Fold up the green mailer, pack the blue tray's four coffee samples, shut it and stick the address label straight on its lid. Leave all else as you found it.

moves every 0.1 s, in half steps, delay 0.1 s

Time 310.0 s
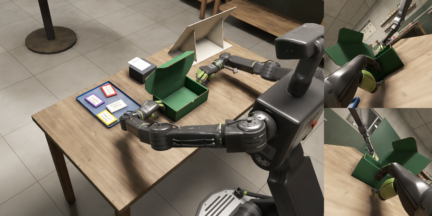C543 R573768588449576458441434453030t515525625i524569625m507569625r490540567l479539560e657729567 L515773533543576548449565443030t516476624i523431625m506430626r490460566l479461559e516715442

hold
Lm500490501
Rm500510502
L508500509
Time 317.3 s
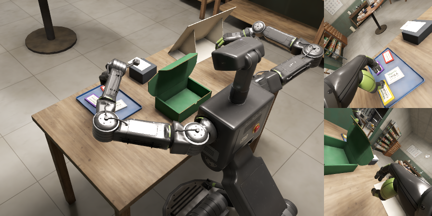C543 R600731609467594504406467510030t515524625i524569625m506570625r490540567l479539560e689694553 L460741539505600503558500418030t516476624i523431625m506431625r490460566l479461559e465701441

R499538497e500540500 L499538497e500540500
R499532497e500540500 L499532497e500538500
R501520498e500534500 L501520498e502530501
R501506498 L501506498
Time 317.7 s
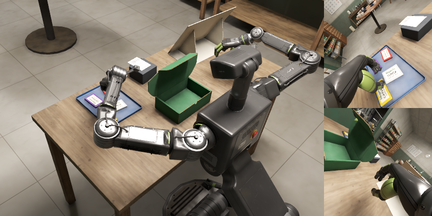C543 R600738609467594504406467510030t515524625i524569625m506570625r490540567l479539560e689703553 L460749539505600503558499418030t516476624i523431625m506431625r490460566l479461559e465709441

hold
hold
hold
L499502497
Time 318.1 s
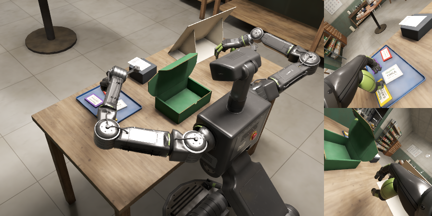C543 R601739609467594504406467510030t515524625i524569625m506570625r490540567l479539560e689705553 L460749539505600503558500418030t516476624i523431625m506431625r490460566l479461559e465711441

hold
Lt500504501i500494502m500505497
Lt499516502i497481502m499517485
Lt499528501i496471500m499525467
Lt500529498i495472497m500519457
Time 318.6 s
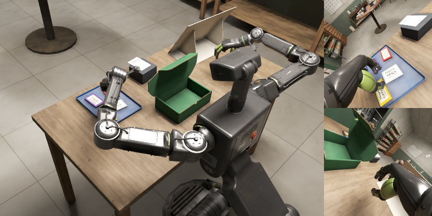C543 R600739609467594504406467510030t515524625i524569625m506570625r490540567l479539560e689705553 L460749539505600503558500418033t515478625i523426627m506434623r490460566l479461559e465711441

Lt500520496i494483496m501507468
hold
Lt500504499m500500495
Lm500500498
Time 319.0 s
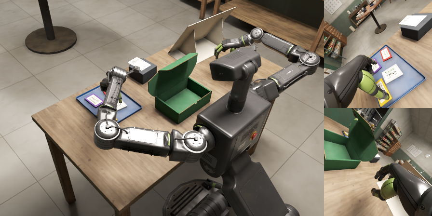C543 R600739609467594504406467510030t515524625i524569625m506570625r490540567l479539560e689705553 L460749539505600503558500418069t515510623i516397624m506456577r490460566l479461559e465711441

hold
hold
hold
L497528516t500494502i500507501
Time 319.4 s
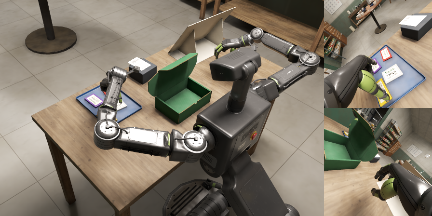C543 R600739609467594504406467510030t515524625i524569625m506570625r490540567l479539560e689705553 L460749539505600503558500418070t515512623i515397625m506456575r490460566l479461559e465711441

L496558532t500489502i500510501
L496572539501500498500t500492501i500503500
L495566536503498499500
L495540522t500498499i500501499
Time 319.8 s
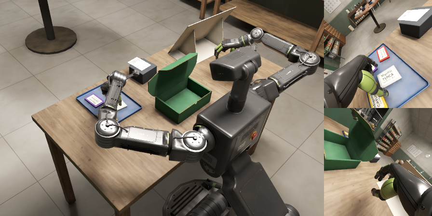C543 R601739609467594504406467510030t515524625i524569625m506570625r490540567l479539560e689705553 L459759545506600503557499418056t515503625i515406626m506456575r490460566l479461559e464715446

Lt500497500
Lt500495501i500505501m500500499
Lt501482501i501517501m500500497r500500497l500500498
Lt500495500i500506500m500500499r500500499l501500500
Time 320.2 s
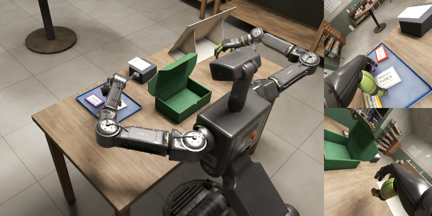C543 R600739609467594504406467510030t515524625i524569625m506570625r490540567l479539560e689705553 L459765548506600504558500419050t515498625i515409626m506456574r490460566l479461559e464718448

Lt500487499i500513499m500500498r500500498l500500498
Lt499509499i499489499m500500502r500500502l500500501
L497498497t500509499
hold
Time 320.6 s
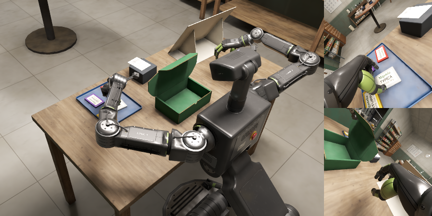C543 R600739609467594504406467510030t515524625i524569625m506570625r490540567l479539560e689705553 L459765548506600504558500419036t515488625i515419626m506456573r490460565l479461558e464718448

hold
hold
L502522501
L502546501
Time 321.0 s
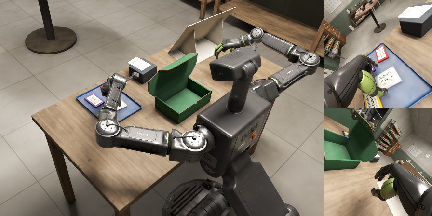C543 R600739609467594504406467510030t515524625i524569625m506570625r490540567l479539560e689705553 L458765548506600504558500419051t515498624i515407625m506456575r490460566l479461559e464718448

L502550501e499518502
L500540500e500508500
L501532498e499512502
L501528498e500516500
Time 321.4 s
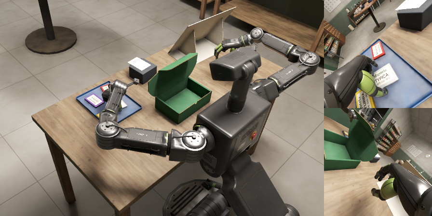C543 R600739609467594504406467510030t515524625i524569625m506570625r490540567l479539560e689705553 L459775548506600504558500418051t515499624i515407625m506456575r490460566l479461559e464721449

L501514498e500508500
Li501500500
hold
Li501502500
Lt500492501i500507500
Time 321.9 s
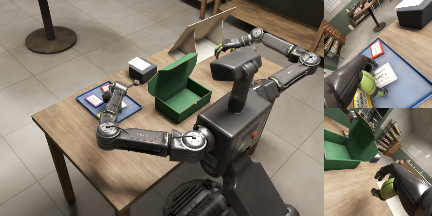C543 R601739609467594504406467510030t515524625i524569625m506570625r490540567l479539560e689705553 L459776548506600504558500419052t515499624i515407625m506456575r490460566l479461559e464722449

L499508497t500486500i500513500
L499502497i500514500
L499502497t500487500i500513500
Lt501500500i500502500
Lt501495500i501507500m500500499r500500499l500500499
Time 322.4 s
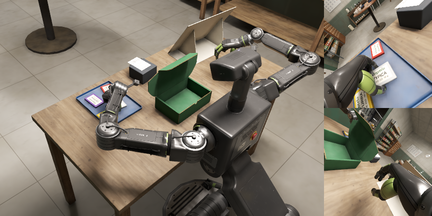C543 R601739609467594504406467510030t515524625i524569625m506570625r490540567l479539560e689705553 L459776548506600504558500419038t515490624i515416625m506456575r490460566l479461559e464722449

Lt501489500i501512500m500500497r500500497l501500497
Lt501486499i502515499
L499496497m500500497r500500497l501499497
L499458497t501484499i501515499m500500497r500500497
L499414497m500500497r500500497l500500498
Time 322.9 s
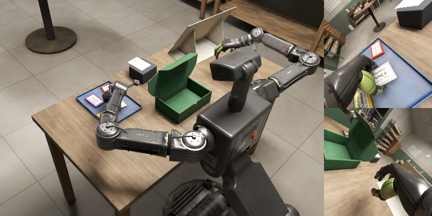C543 R601739609467594504406467510030t515524625i524569625m506570625r490540567l479539560e689705553 L459776548506600504558500419037t515489624i515417625m506456571r490460563l479460556e464722449

L504394495m500500497r500500497l500500498
L507398490e504454495
R499498497 L523416474i502516498m500500497r500499497l500499498e503456482
L539436456
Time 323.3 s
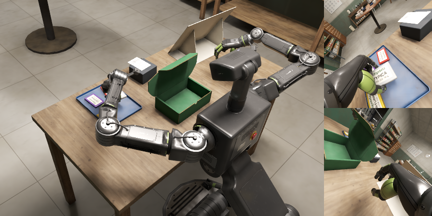C543 R600739609467594504406467510030t515524625i524569625m506570625r490540567l479539560e689705553 L459759548506600504558500419037t515489625i515417626m506456568r490460560l479460554e465714448

L557458438500498500500m500500497l500499498
L568470429500496500500m500500497r499499498
L572476424
L572476424498498499500e505480451
